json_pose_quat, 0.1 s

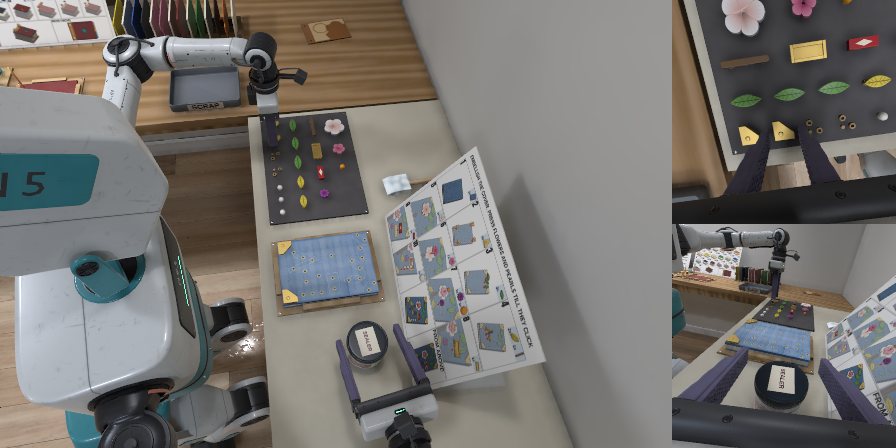R 438 -186 96, 7 95 -31, 100 -7 0, 105. L 415 422 37, -1 0 -100, -19 -98 1, 43. Base. Camera 284 -343 898, 20 45 -87, 94 -35 3
{"right": {"position": [0.438, -0.186, 0.096], "rotation": [0.401, -0.592, -0.550, -0.432], "gripper": 0.105}, "left": {"position": [0.415, 0.422, 0.037], "rotation": [0.002, 0.995, -0.098, -0.003], "gripper": 0.043}, "base": [0.000, 0.000, 0.000]}

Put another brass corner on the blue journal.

{"right": {"rotation": [0.401, -0.592, -0.551, -0.431]}, "left": {"position": [0.415, 0.422, 0.036], "rotation": [0.000, 0.995, -0.098, -0.001]}}
